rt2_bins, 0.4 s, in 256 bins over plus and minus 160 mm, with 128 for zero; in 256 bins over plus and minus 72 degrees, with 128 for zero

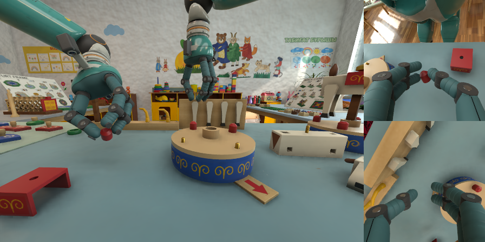R 559 11 122, 0 0 -100, -68 -74 0, 21, tips 0 -20 145, 12 19 147, -12 19 147. L 358 153 79, -60 -47 -64, -29 88 -38, 10, tips 0 14 145, 12 -12 146, -12 -13 147. Base. Head 6 12. Camera 178 10 128, 97 11 -21, 11 -99 0

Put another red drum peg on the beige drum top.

0 128 128 128 128 128 128 212 128 128 128 128 128 128 128 128 128 155 155 108 111 150 179 243 128 128 128 128 128 128 128 128 128 128 128 128 128 128
